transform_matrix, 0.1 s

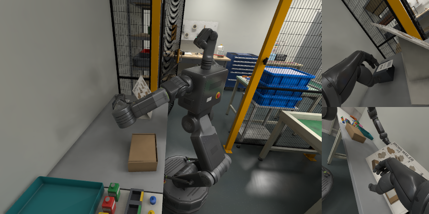R 393 -125 930, -4 37 -93, -9 92 37, 40, tips 15 19 125, 21 74 125, 4 74 125, -12 75 122, -28 77 109. L 503 312 949, 55 -32 -77, -68 35 -64, 29, tips 15 -24 124, 24 -69 125, 6 -69 125, -10 -40 66, -21 -39 60. Base. Camera -482 803 1523, 63 -59 -49, -66 -75 5
right matrix: -0.995 -0.091 -0.040 0.393 -0.100 0.924 0.370 -0.125 0.004 0.372 -0.928 0.930; gripper: 0.040; thumb: 0.015 0.019 0.125; index: 0.021 0.074 0.125; middle: 0.004 0.074 0.125; ring: -0.012 0.075 0.122; little: -0.028 0.077 0.109
left matrix: -0.475 -0.684 0.553 0.503 -0.879 0.349 -0.324 0.312 0.029 -0.640 -0.768 0.949; gripper: 0.029; thumb: 0.015 -0.024 0.124; index: 0.024 -0.069 0.125; middle: 0.006 -0.069 0.125; ring: -0.010 -0.040 0.066; little: -0.021 -0.039 0.060
base: 0.000 0.000 0.000

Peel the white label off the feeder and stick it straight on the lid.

right matrix: -0.995 -0.091 -0.040 0.393 -0.100 0.924 0.369 -0.125 0.004 0.371 -0.928 0.930; thumb: 0.015 0.020 0.125; index: 0.021 0.073 0.126; ring: -0.013 0.075 0.122
left matrix: -0.509 -0.587 0.630 0.516 -0.860 0.322 -0.395 0.302 0.029 -0.743 -0.669 0.933; index: 0.024 -0.069 0.126
